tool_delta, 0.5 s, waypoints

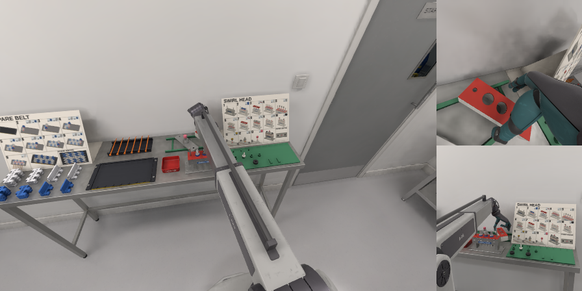R -63 713 877, -15 99 -3, 73 13 67, 89, tips 15 -5 122, 24 99 121, 6 100 123, -8 32 77, -18 32 69. Base. Head -12 43. Camera 786, 0 68 73, 100 0 0

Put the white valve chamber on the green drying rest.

R500501484500500500501t503501500i500501500m500500500r500500501l500500503 B500500500
